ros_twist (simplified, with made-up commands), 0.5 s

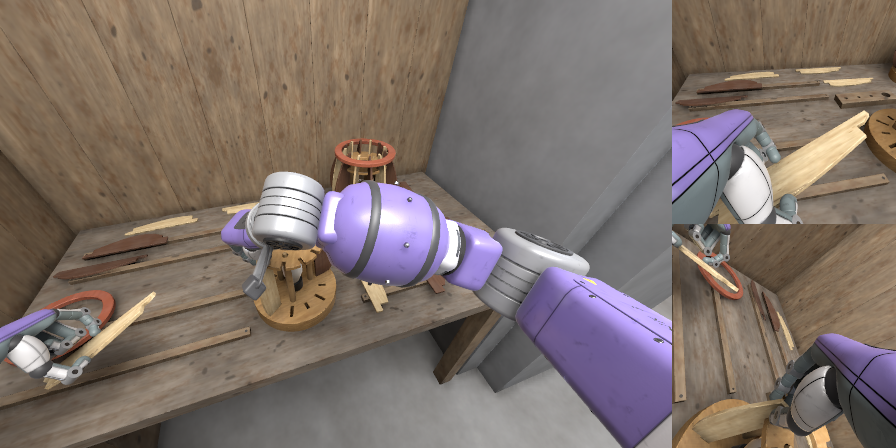R 469 121 211, 31 -7 -95, 50 86 11, 4, tips 15 36 125, 24 55 126, 6 55 125, -10 43 56. L 351 374 139, 10 -53 -84, -92 -36 12, 25, tips 17 -19 107, 16 -74 108, 6 -45 63, -10 -43 56. Base. Camera 147 -4 557, 77 -4 -64, -5 -100 0

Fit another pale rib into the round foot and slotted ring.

right_twist: {linear: {x: -0.006, y: 0.004, z: 0.038}, angular: {x: 0.00, y: 0.00, z: 0.00}}
right_gripper: {position: 0.016}
right_thumb: {thumb_x: 0.000, thumb_y: -0.010, thumb_z: 0.001}
right_index: {index_x: -0.001, index_y: 0.013, index_z: 0.000}
right_middle: {middle_x: 0.000, middle_y: 0.012, middle_z: 0.000}
right_ring: {ring_x: 0.000, ring_y: -0.001, ring_z: 0.009}
left_twist: {linear: {x: 0.060, y: -0.074, z: 0.127}, angular: {x: -0.84, y: -0.21, z: -0.03}}
left_gripper: {position: 0.009}
left_thumb: {thumb_x: 0.000, thumb_y: 0.000, thumb_z: 0.000}
left_index: {index_x: 0.000, index_y: 0.000, index_z: 0.000}
left_middle: {middle_x: 0.000, middle_y: 0.000, middle_z: 0.000}
left_ring: {ring_x: 0.000, ring_y: 0.000, ring_z: 0.000}
cmd_vel: {linear: {x: 0.000, y: 0.000}, angular: {z: 0.000}}
